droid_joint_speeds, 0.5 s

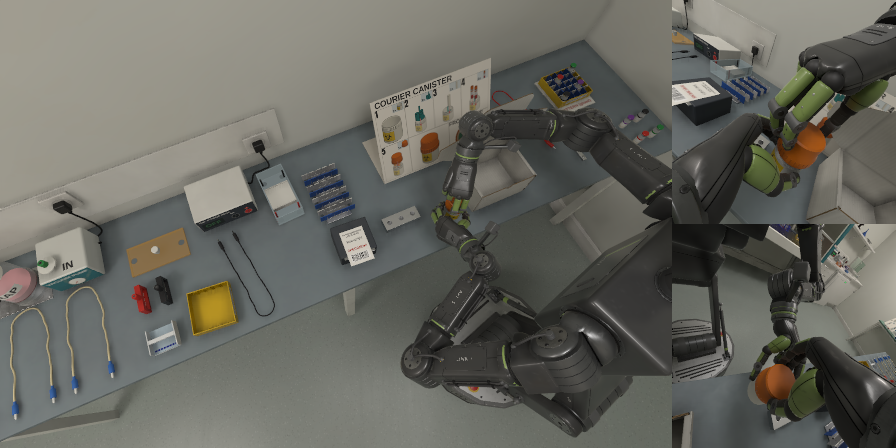R joints 80 15 -75 75 112 -86 -67, 441 26 206, -4 -2 -100, -60 80 1, 49, tips 15 12 124, 24 77 125, 6 77 125, -10 42 56, -22 42 51. L joints 29 38 -66 131 -12 -69 134, 437 31 148, 44 -73 -52, -85 -53 3, 48, tips 15 -16 124, 24 -78 125, 6 -78 125, -10 -43 56, -22 -42 51. Torso joints 452. Base. Camera 264 553 1183, 32 -20 -93, -62 -79 -4

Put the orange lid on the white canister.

[-0.01, 0.00, 0.00, 0.00, -0.01, 0.00, -0.01, 0.64, 0.000, 0.000, 0.000, 0.000, 0.000, 0.000, 0.000, 0.000, 0.000, 0.000, 0.000, 0.000, 0.000, 0.000, 0.000, 0.00, 0.00, 0.00, 0.00, 0.00, 0.00, 0.00, 0.66, 0.000, 0.000, 0.000, 0.000, 0.000, 0.000, 0.000, 0.000, 0.000, 0.000, 0.000, 0.000, 0.000, 0.000, 0.000, 0.000, 0.000, 0.000, 0.000]
